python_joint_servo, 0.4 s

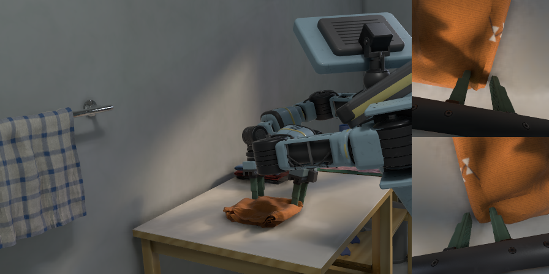R joints 123 36 -104 91 100 -69 -117, 547 -159 773, -7 19 -98, 20 96 18, 32. L joints 112 -12 -95 88 71 -97 88, 400 -125 771, 18 14 -97, -20 -96 -18, 34. Torso joints 321. Base. Camera 28 1322 1280, 42 -89 -18, -91 -41 -7
right.servo_j([2.154, 0.633, -1.819, 1.591, 1.753, -1.212, -2.039])
right.gripper.move(0.032)
left.servo_j([1.959, -0.213, -1.651, 1.539, 1.240, -1.698, 1.539])
left.gripper.move(0.034)
torso.move(0.321)
base.move(0.000, 0.000, 0.000)

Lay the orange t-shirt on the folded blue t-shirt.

right.servo_j([2.150, 0.624, -1.818, 1.584, 1.751, -1.210, -2.036])
right.gripper.move(0.021)
left.servo_j([1.958, -0.205, -1.653, 1.547, 1.238, -1.698, 1.541])
left.gripper.move(0.023)
